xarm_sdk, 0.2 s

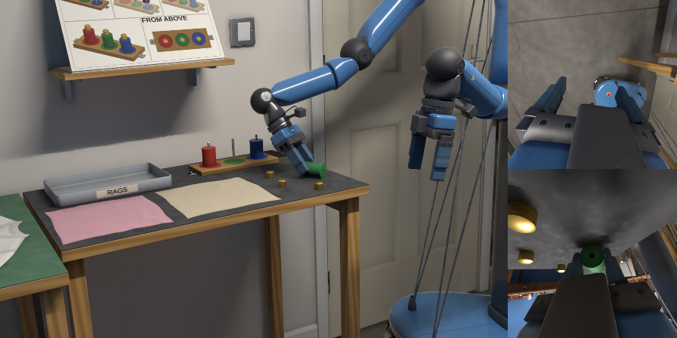R 533 -38 28, -43 40 -81, -68 -73 0, 42. L 394 390 113, 17 0 -99, 0 -100 0, 94. Base. Camera 1010 1593 474, -19 -95 -25, -98 21 -5
right.set_servo_cartesian([533.4, -38.3, 28.3, -179.8, 36.1, -43.0])
right.set_gripper_position(378)
left.set_servo_cartesian([393.8, 390.0, 113.1, -180.0, -9.7, 0.2])
left.set_gripper_position(850)
base.move(0.0, 0.0, 0.0)

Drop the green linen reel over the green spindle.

right.set_servo_cartesian([535.3, -39.8, 35.6, -180.1, 35.1, -43.1])
right.set_gripper_position(288)
left.set_servo_cartesian([393.9, 390.1, 113.0, -180.0, -9.7, 0.2])
